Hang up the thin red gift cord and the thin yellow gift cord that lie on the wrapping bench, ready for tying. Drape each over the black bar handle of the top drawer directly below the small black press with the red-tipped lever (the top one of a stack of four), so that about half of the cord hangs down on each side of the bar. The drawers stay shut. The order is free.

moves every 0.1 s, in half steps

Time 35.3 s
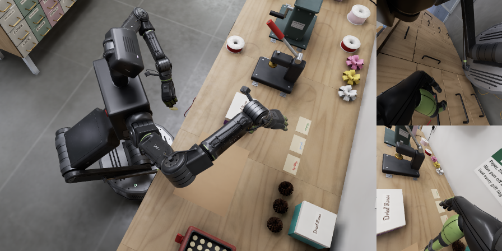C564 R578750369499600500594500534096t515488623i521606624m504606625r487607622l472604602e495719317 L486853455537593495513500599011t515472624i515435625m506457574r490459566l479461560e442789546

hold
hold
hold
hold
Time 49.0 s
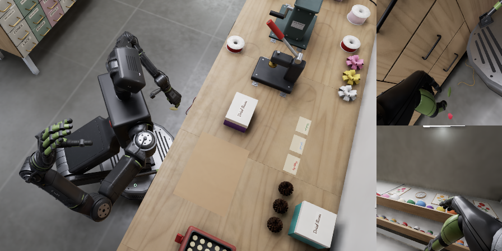C564 R427686331597482518480402504096t515488623i521606624m504606625r487607622l472604602e420783301 L487919491502599516424492564011t515472624i515435625m507457574r490459566l479461560e421829543

R503528500e499530502 L500530500e498532499
R503540500e499542502 L500542500e498542499
R502550501e501550498 L502550501e500546497
R503550502e501548498 L502550501e500546497
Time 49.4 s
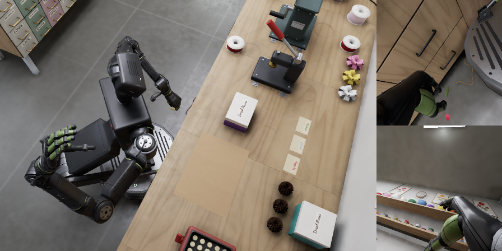C564 R427696331597481518480402504096t515488623i521606624m504606625r487607622l472604602e420792301 L487929491502599516424492564011t515472624i515435625m507457574r490459566l479461560e422838542

R504542501e500542500 L502542501e500542500
R503540500e500542500 L500542500e500542500
R502540501e499542502 L500542500e498542499
R502540501e499542502 L500540500e498542499
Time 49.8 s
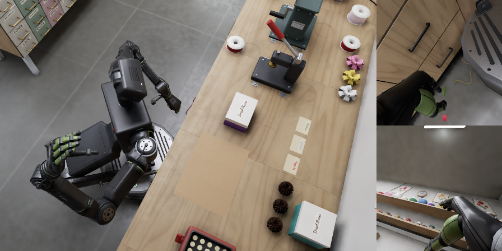C564 R427705331597481518480402504096t515488623i521606624m504606625r487607622l472604602e420801301 L487939491502599516424492564011t515472624i515435625m507457574r490459566l479461560e422847542

R502540501e499542502 L502540501e500542500
R503540500e499542502 L502540501e499542502
R504540501e499542502 L500542500e497542500
R503538502e497540500 L500540500e498542499
